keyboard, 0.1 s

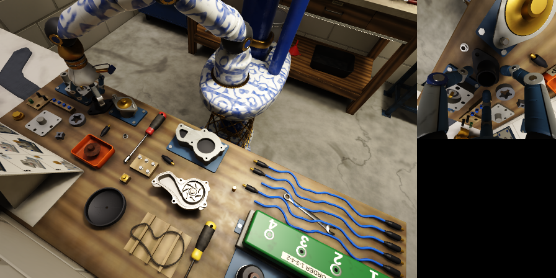R -380 614 568, 0 100 0, -30 0 -95, 57, tips 0 -36 147, 32 18 147, -32 19 147. Base. Camera 671, 5 84 55, 100 -5 0

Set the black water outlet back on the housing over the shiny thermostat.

> f3 x21 thumb 0 3 0 index -3 -1 0 middle 3 -2 0
